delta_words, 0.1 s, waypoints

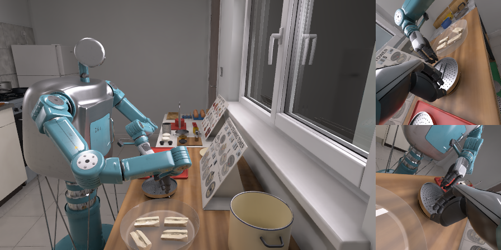R -86 513 813, -1 99 11, -45 -10 89, 10, tips 15 34 124, 21 59 125, 4 59 125. L -167 512 939, 11 99 -5, -67 11 74, 10, tips 15 -34 124, 21 -59 125, 3 -59 125. Base. Camera 573, 0 29 96, 100 -1 0

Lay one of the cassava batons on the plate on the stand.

R left 3 up 28 near 20 tipaway 0 open 29t500483500i500517500m500515500 L right 33 up 21 away 9 tipaway 0 open 28t500515500i500485500m500486500 B500500500
